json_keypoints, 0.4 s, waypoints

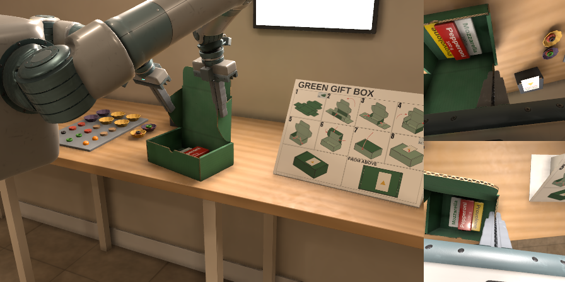R 684 -51 188, 20 1 -98, 5 -100 0, 2. L 663 164 165, 52 2 -85, -3 100 0, 2. Base. Camera -304 -971 633, 66 65 -37, 69 -72 -3
{"right": {"points": [660.1, -52.7, 305.2, 683.6, -40.3, 187.7, 684.7, -62.4, 187.7]}, "left": {"points": [599.7, 161.8, 266.8, 662.2, 175.4, 164.6, 662.9, 153.1, 164.5]}, "base": [0.0, 0.0, 0.000]}

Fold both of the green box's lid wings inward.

{"right": {"points": [590.5, -49.1, 272.6, 650.1, -37.6, 168.5, 649.4, -60.5, 168.1]}, "left": {"points": [546.0, 150.0, 219.6, 636.3, 170.0, 142.4, 638.7, 147.2, 142.7]}, "base": [0.6, -0.3, 0.000]}
